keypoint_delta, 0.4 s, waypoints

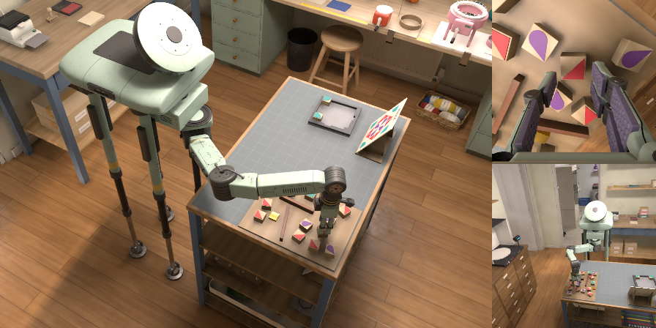R 304 1382 937, 0 100 0, 3 0 -100, 44. Base. Camera 1455, 2 75 66, 100 -2 0

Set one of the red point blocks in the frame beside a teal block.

R500530502500501499500500499 B500500500
